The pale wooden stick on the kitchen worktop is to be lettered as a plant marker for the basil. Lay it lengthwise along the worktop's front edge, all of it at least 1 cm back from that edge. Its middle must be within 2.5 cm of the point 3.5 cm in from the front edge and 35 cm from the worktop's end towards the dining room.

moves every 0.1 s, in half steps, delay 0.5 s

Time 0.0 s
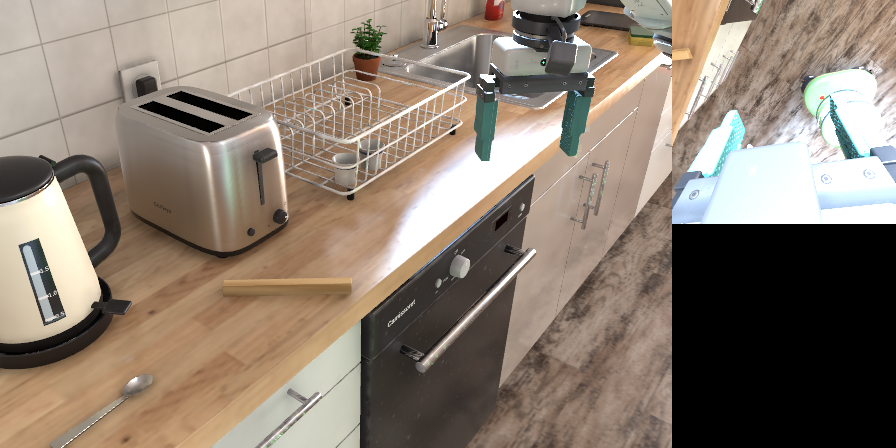C532 R558586429500600500599500511094e624562472

hold
R496502500500496500500
R488504501500492500500e498488500
R476508502502486500500e492476499
R466510505504480502500e490466497
R458514506504474502500e483466494
R454516507502468502500e481466492
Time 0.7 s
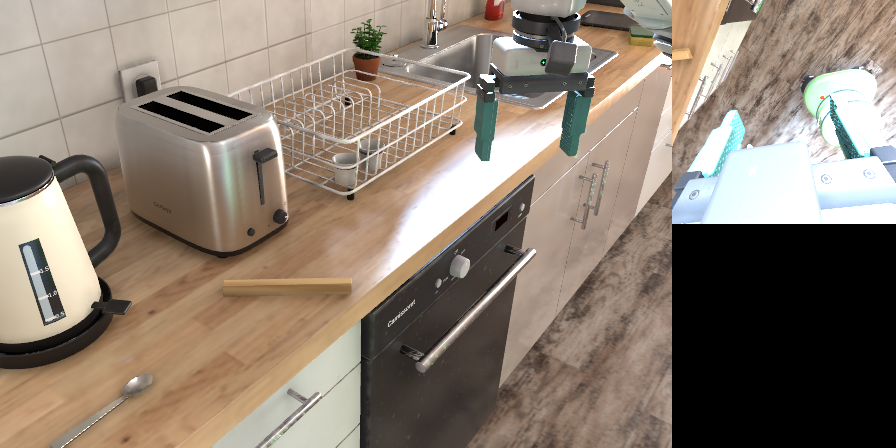C532 R558586429500600500599500511094e624562472

R452516507502464502500e481470492
R453514509504462502500e479466490
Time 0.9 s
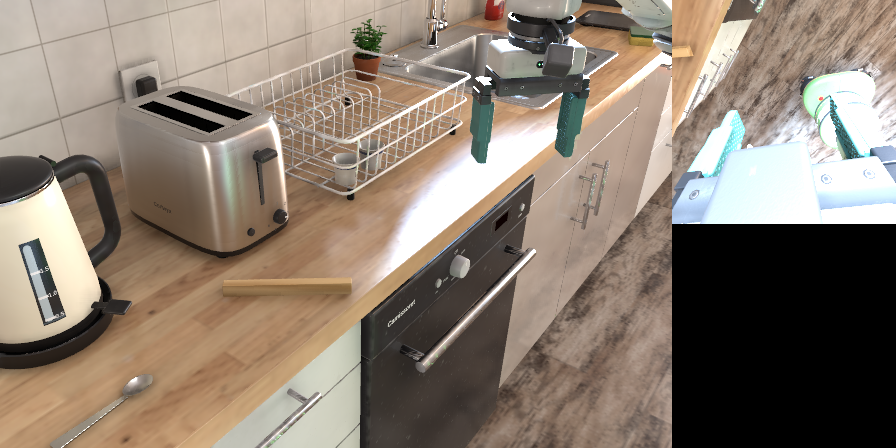C532 R556587429500600501599500515094e624561472

R453518509504462504500e477470488
R454516507504462504500e479484490
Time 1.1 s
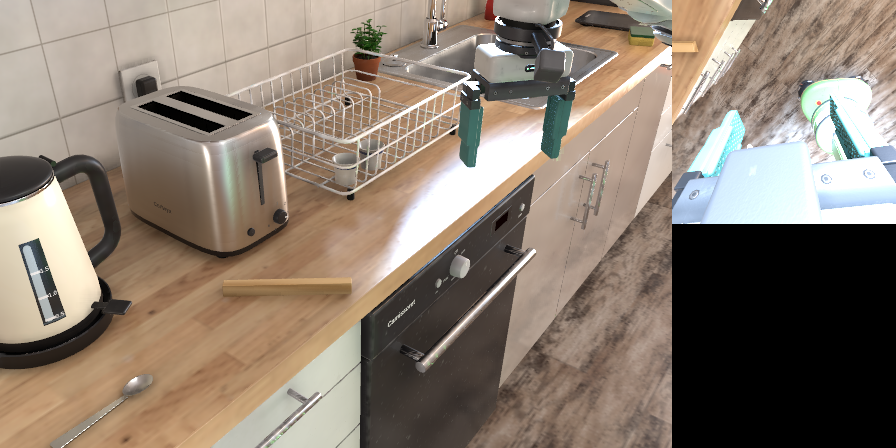C532 R552588430500600502597500523094e623558472

R456514506504462504500e477496490
R456516506504462504500
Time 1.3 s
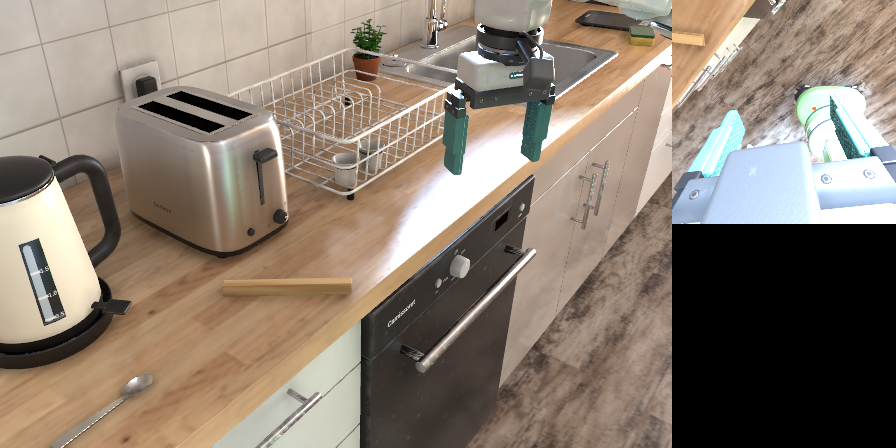C532 R547590430499600503594500535094e621554471

R456514506502464504500
R456516504502464504500
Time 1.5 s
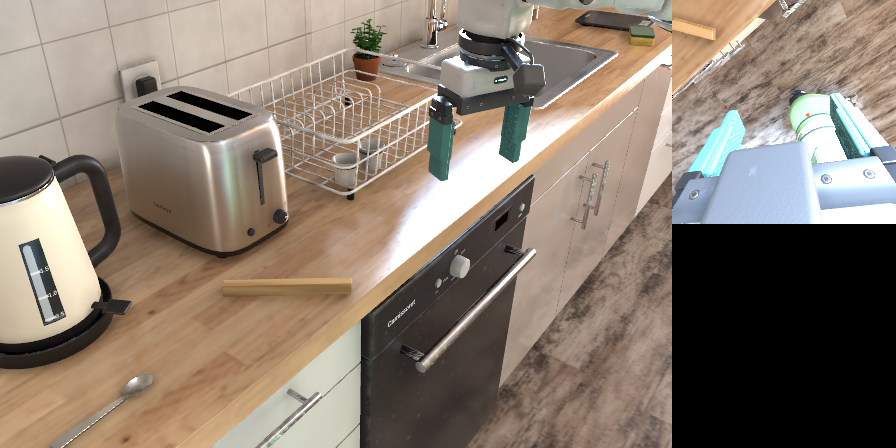C532 R542592431498600504588500547094e618551470

R456514504502462504500
R456514504502462504500
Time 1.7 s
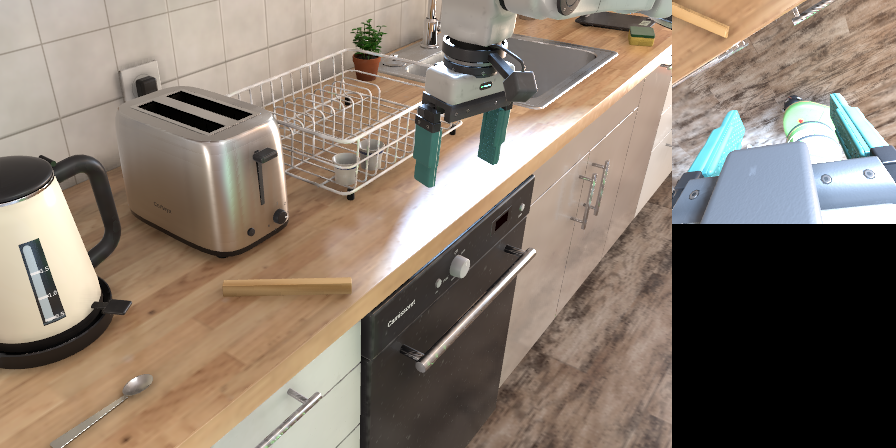C532 R538594432496600505581500559094e616549468

R456514506503462506500
R456516506503462506500
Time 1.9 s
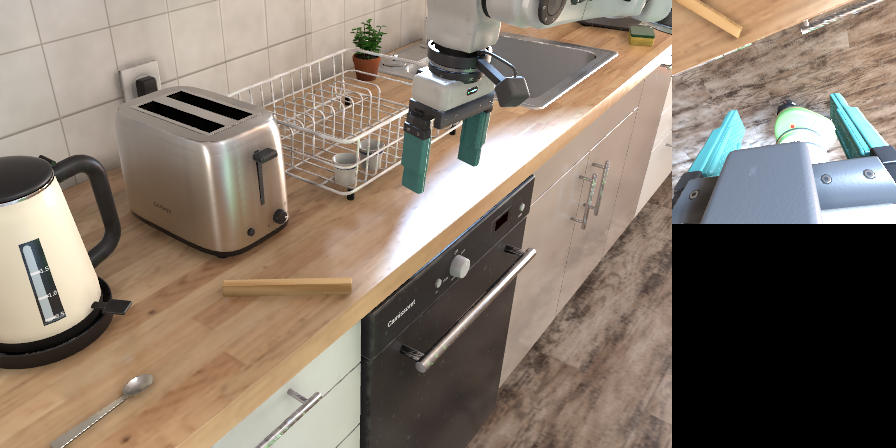C532 R533595433495600506572500570094e613549467

R454516507502462504500
R452516505502464504500e477506486
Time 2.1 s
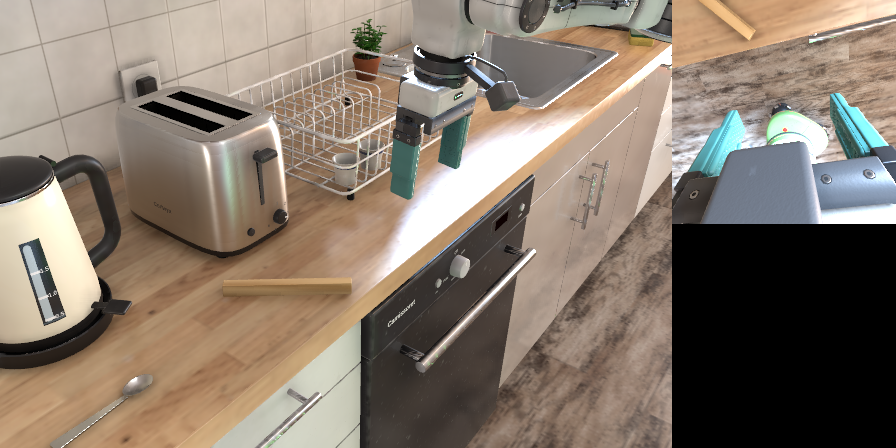C532 R528597433493600506562500578094e610551466

R452516503503464506500
R452516505501464506500
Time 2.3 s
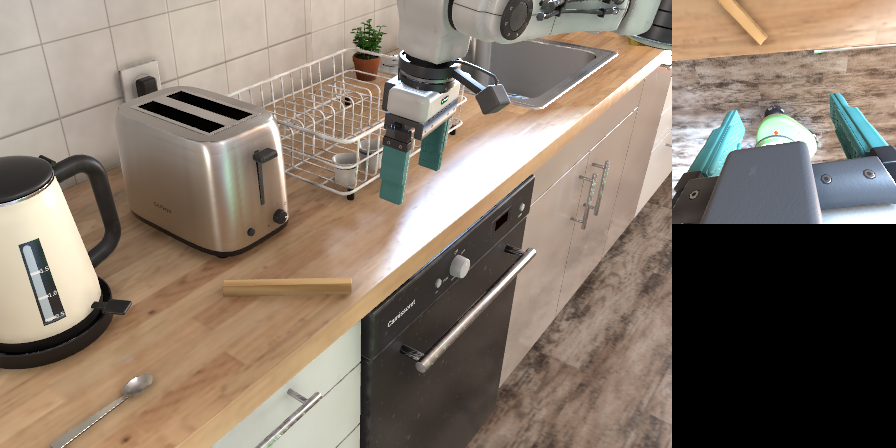C532 R524598434491599505551500586094e608553465

R454516505500466504500
R456514506500472504500e472522483
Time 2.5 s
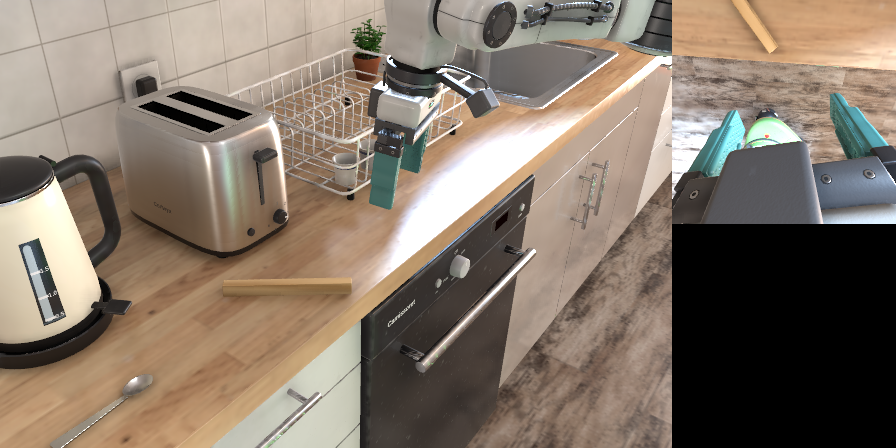C532 R519600434489599504538500593094e606555464

R466510503500480504500
R476508502500486502500
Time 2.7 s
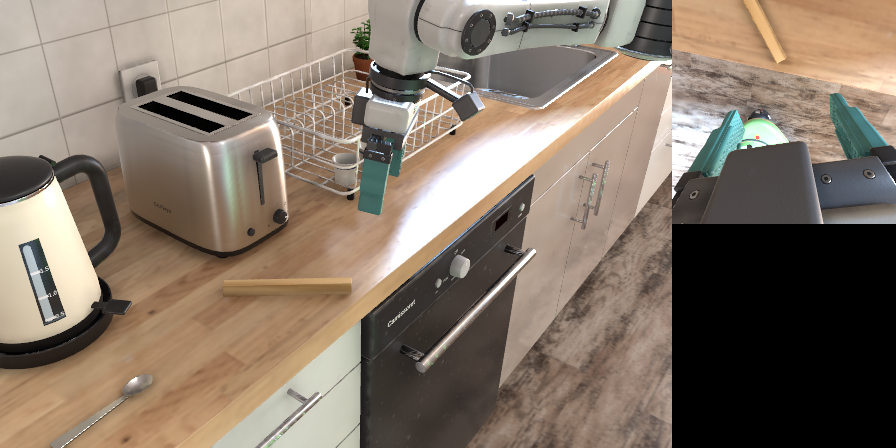C532 R514602435487599504526500597094e603555462

R486502501500492502500
R494502501
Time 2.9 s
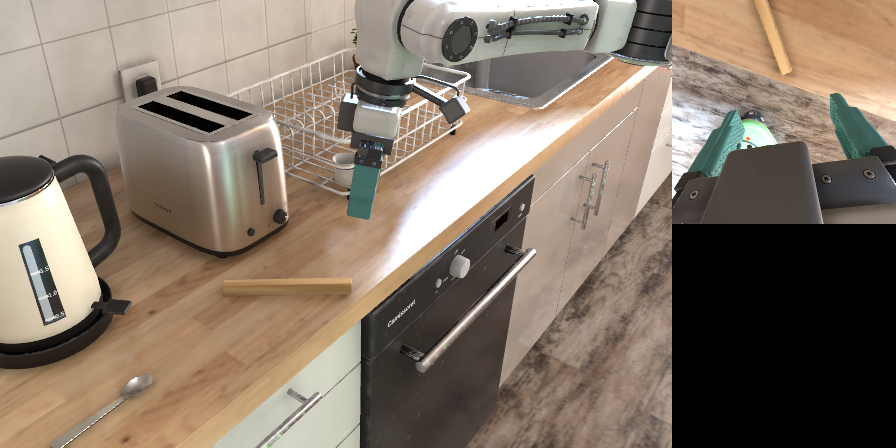C532 R509604435485599502513500599094e600557461

hold
hold
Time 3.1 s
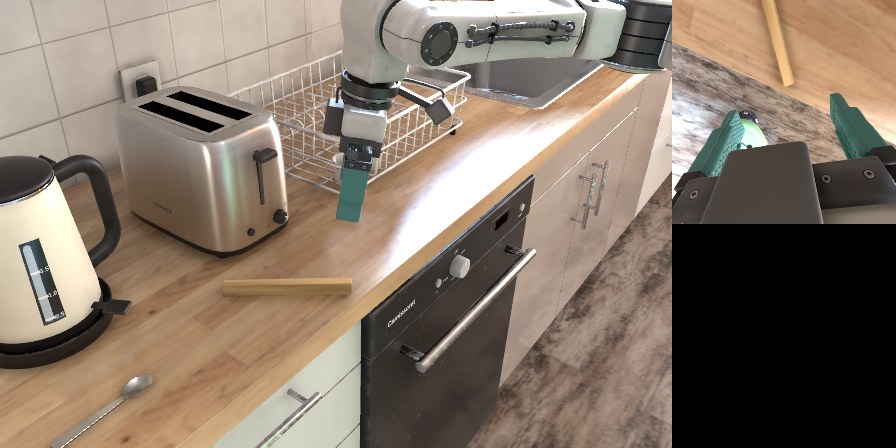C532 R505605436484599500503500600094e597559459

R496510498500500500462
R488522499
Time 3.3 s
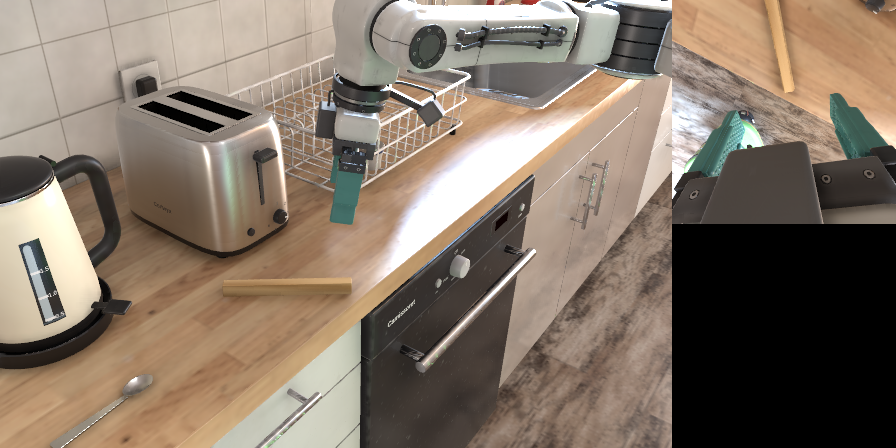C532 R502606436483599500499500600094e595560457

R480538500
R476550502
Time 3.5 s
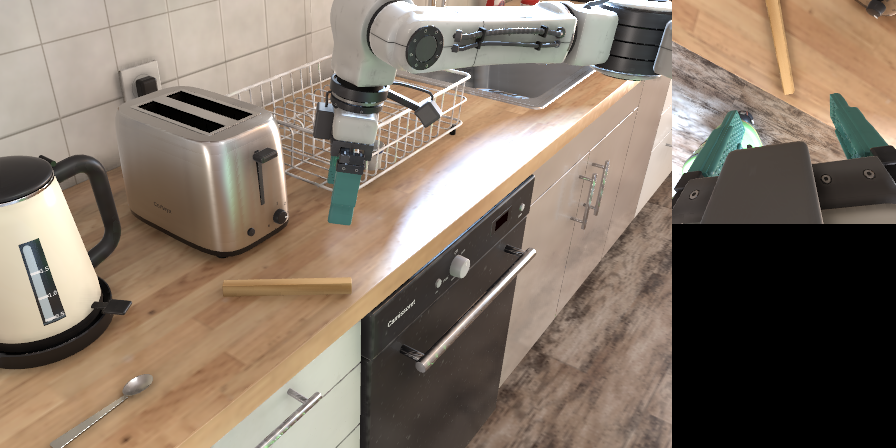C532 R502606436483599499498500600094e595560457

R470562501
R464568500
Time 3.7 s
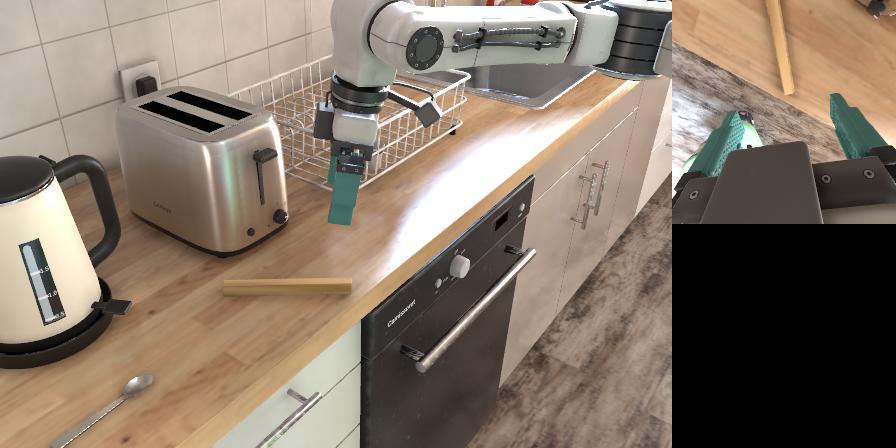C532 R502606436483598499498500600094e595560457

R462574500e469530469
R464574502
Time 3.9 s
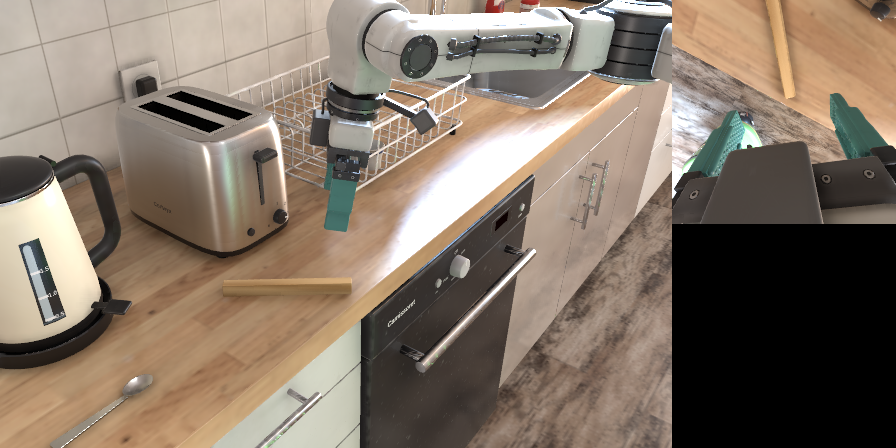C532 R500609436483599499498500600094e594561456

R466566501
R470558501
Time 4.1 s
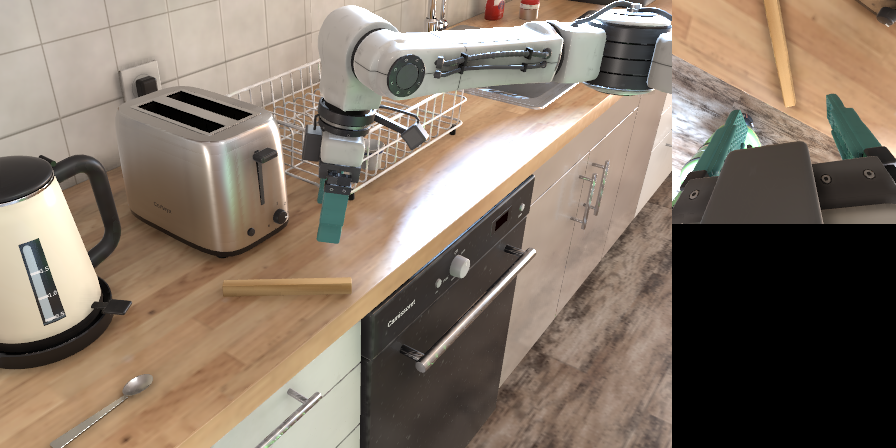C532 R498615436483599499498501600083e592564455

R476544500
R484534500
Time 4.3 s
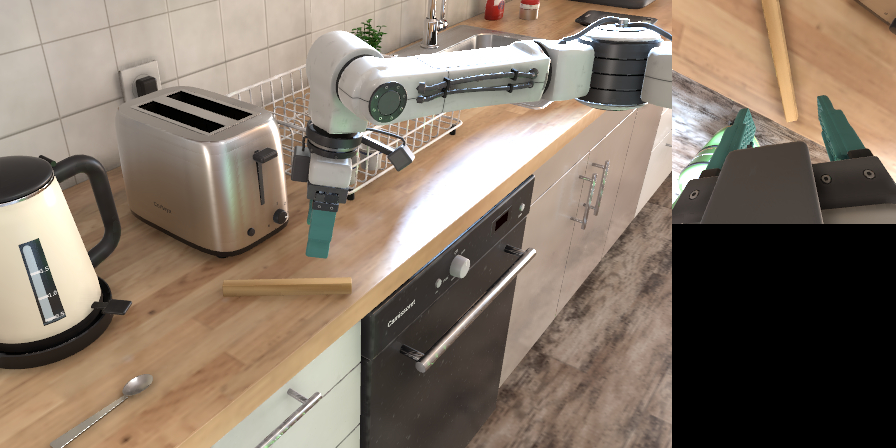C532 R494623436483599499498501600065e589568452

R488524501
R490518501
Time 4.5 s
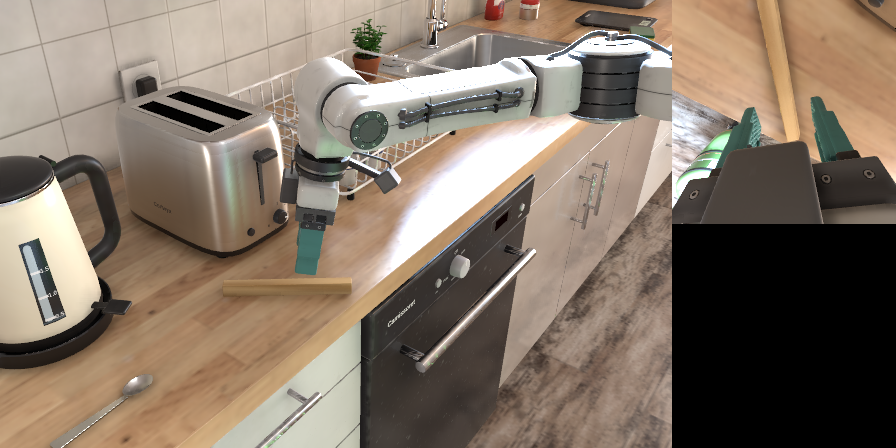C532 R490630436483599499498501600056e586571448

R494510501
R498504500
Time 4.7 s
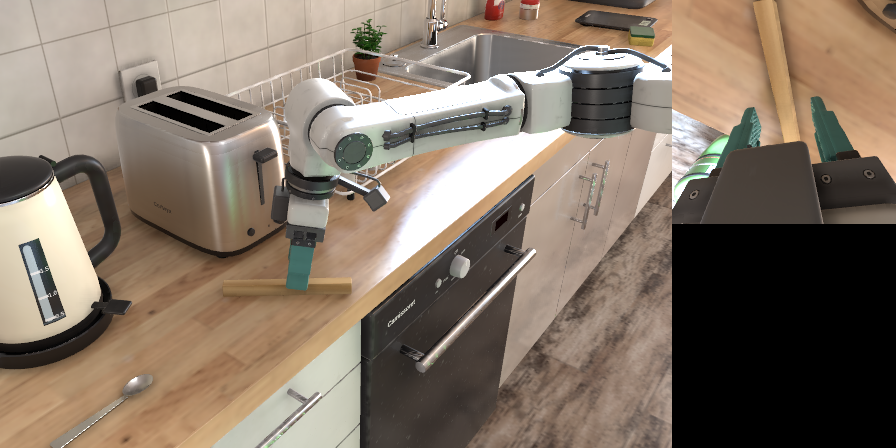C532 R487636437483599499498501600056e583574445

hold
hold
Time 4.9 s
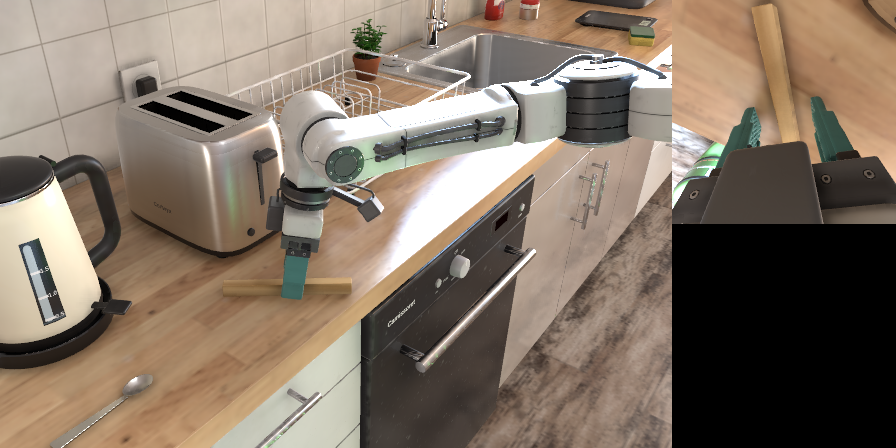C532 R485639437483599499498501600056e581576442

R500498500500500500460
R500498500500500500460
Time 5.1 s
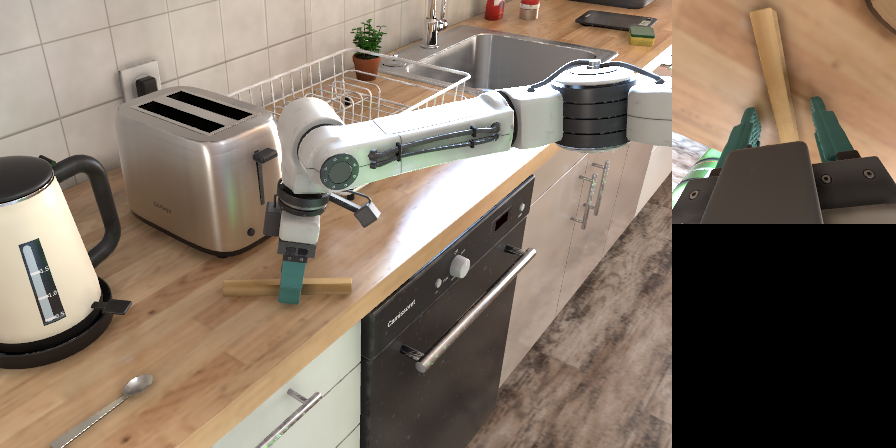C532 R484641436483599499498501600056e580577441

R500498500500500500460
hold
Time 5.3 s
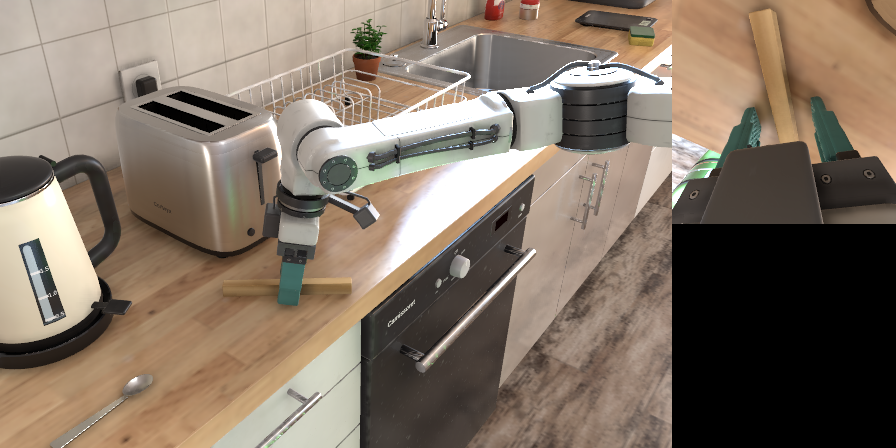C532 R484641437483599499498500600056e580577440

hold
R502500500500500500460
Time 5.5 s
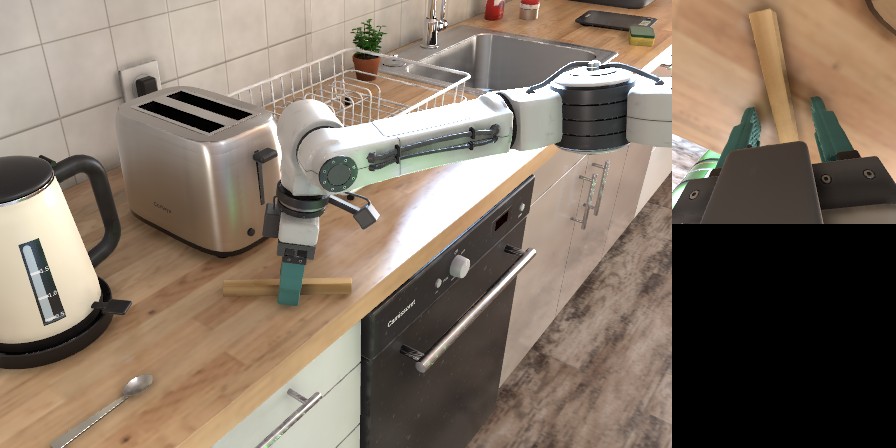C532 R484641437483599499498500600056e580577440

R502500500500500500463
hold
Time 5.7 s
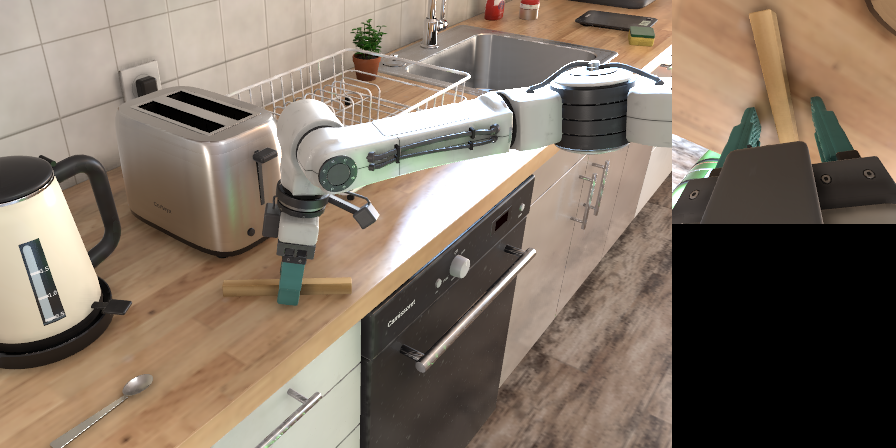C532 R484641437483599499498500600056e580577440

hold
hold
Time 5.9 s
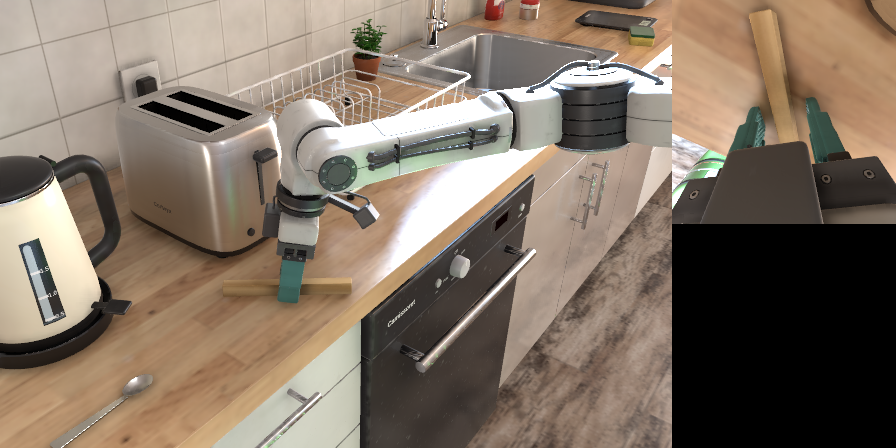C532 R484641437483599499498500600042e580577440

R500498500
R500490500
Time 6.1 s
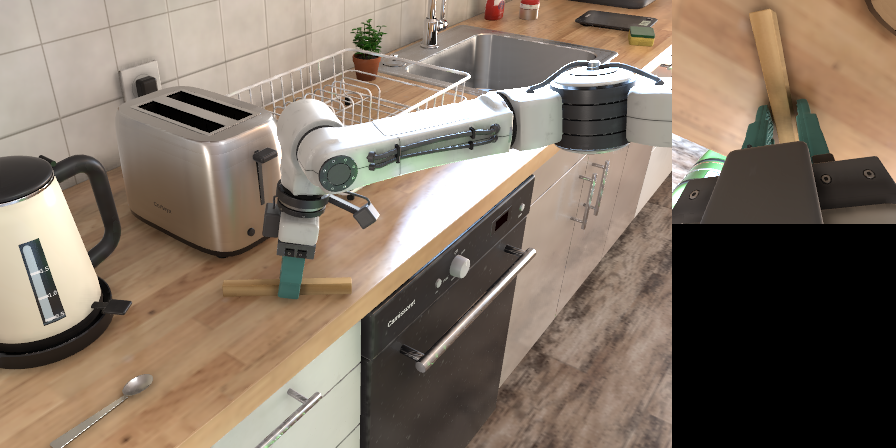C532 R484641437483599499498500600024e580577440

R500478498
R500468498e501478506
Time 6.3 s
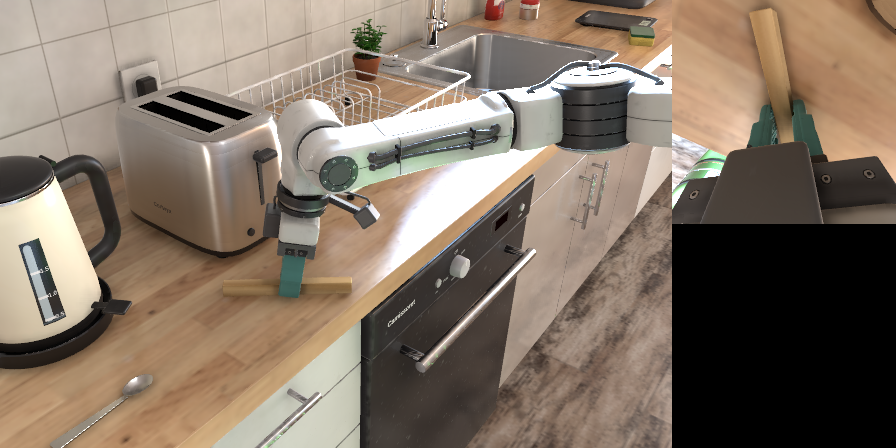C532 R484641437483599499498500600021e580577440

R500464500
R500466500
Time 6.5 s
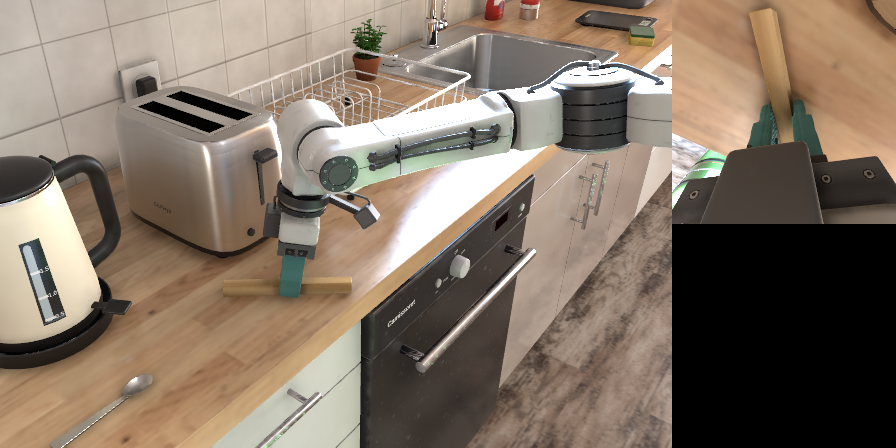C532 R484641437483599499498500600021e580577440

R500474500
hold
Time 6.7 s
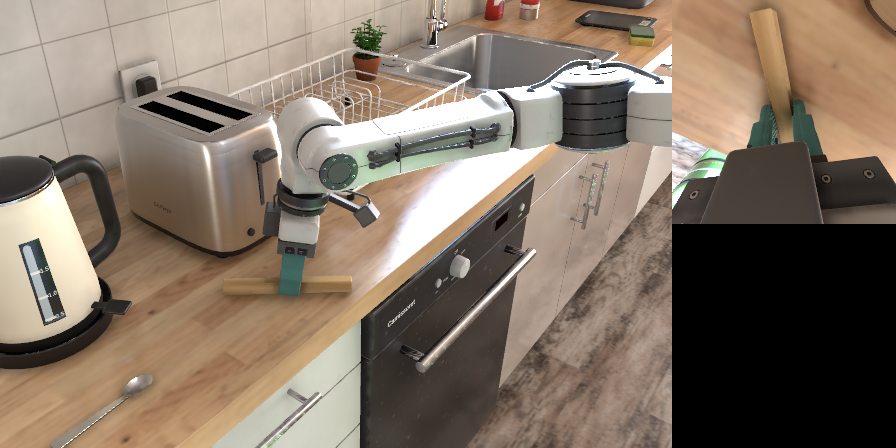C532 R484640437483599499498500600021e580577441

hold
hold
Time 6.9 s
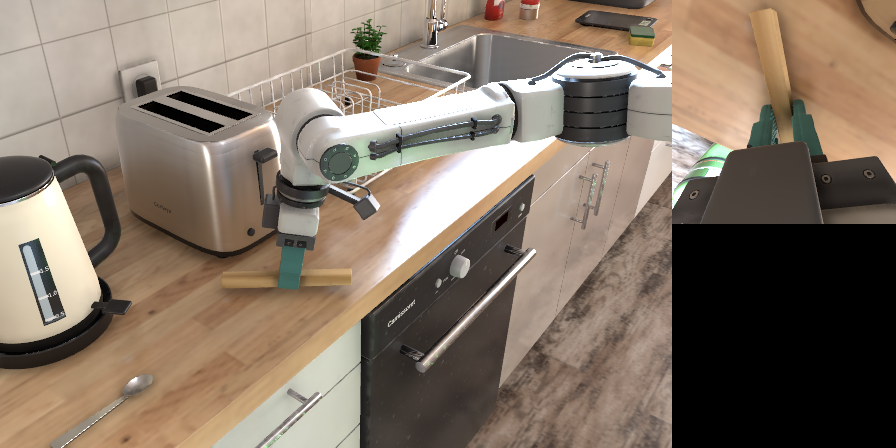C532 R484637437483599499498500600021e580575441

R499498494500494500500
R499498488500490500500
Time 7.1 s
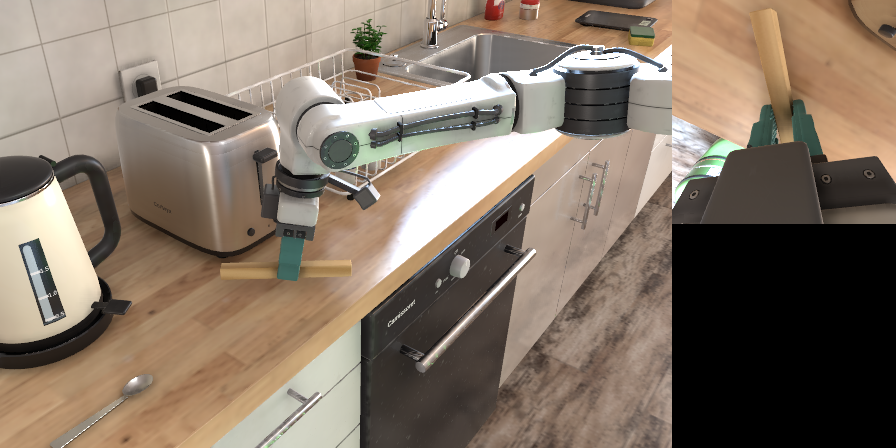C532 R484634437483599499498500600021e580573442

R500498482500484500500
R500500480500480500500
